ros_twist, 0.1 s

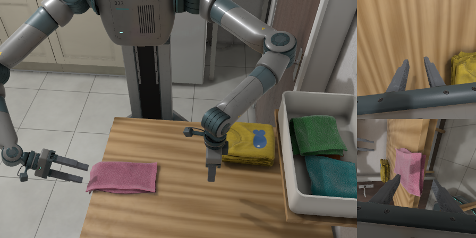R 602 -199 14, 1 91 -42, -1 -42 -91, 84. L 669 288 130, 0 0 -100, -100 7 0, 40. Base. Camera 1388 198 1184, -68 -2 -74, -2 100 -1

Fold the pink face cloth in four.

right_twist: {linear: {x: -0.001, y: 0.067, z: -0.009}, angular: {x: 0.00, y: 0.00, z: 0.00}}
right_gripper: {position: 0.084}
left_twist: {linear: {x: 0.000, y: 0.000, z: 0.000}, angular: {x: 0.00, y: 0.00, z: 0.00}}
left_gripper: {position: 0.040}
cmd_vel: {linear: {x: 0.000, y: 0.000}, angular: {z: 0.00}}
